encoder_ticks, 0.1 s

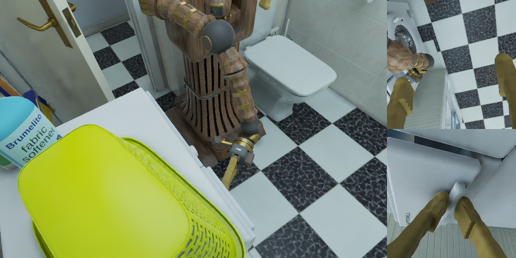R joints 94 -8 -3 63 78 68 -118, 631 -364 8, 48 -86 -17, -8 15 -99, 9. L joints 138 -2 71 62 140 97 -120, 428 -45 380, 0 0 -100, 0 100 0, 100. Torso joints 249. Camera 865 -547 697, -54 25 -80, 52 85 -9
3115,1953,2012,2770,2931,2823,707,9,3621,2021,2855,2758,3644,3151,679,100,249

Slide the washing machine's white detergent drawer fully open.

3108,1911,2043,2742,2964,2865,674,0,3621,2024,2855,2762,3644,3150,679,100,249
